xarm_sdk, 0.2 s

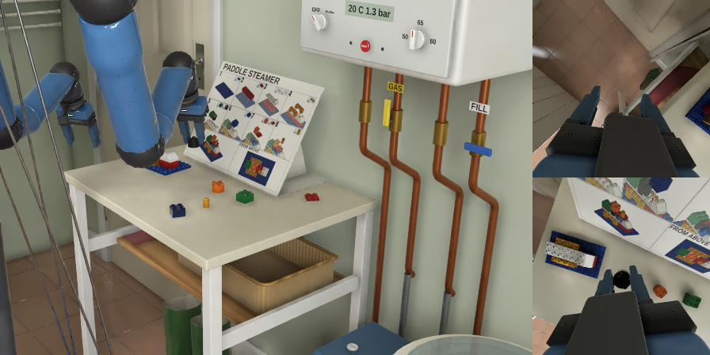R 575 1 114, 36 11 -93, 34 -94 2, 30. L 526 383 42, 32 12 -94, 33 -94 -1, 72. Base. Camera -801 -1161 677, 78 52 -35, 57 -82 2
right.set_servo_cartesian([575.2, 1.2, 113.6, 178.6, -22.3, 20.5])
right.set_gripper_position(276)
left.set_servo_cartesian([525.7, 382.7, 42.3, -179.5, -19.7, 19.1])
left.set_gripper_position(655)
base.move(0.0, 0.0, 0.0)

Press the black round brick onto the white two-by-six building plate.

right.set_servo_cartesian([583.5, 63.5, 107.7, 179.4, -22.9, 21.3])
right.set_gripper_position(0)
left.set_servo_cartesian([525.8, 382.8, 42.2, -179.6, -19.7, 19.1])
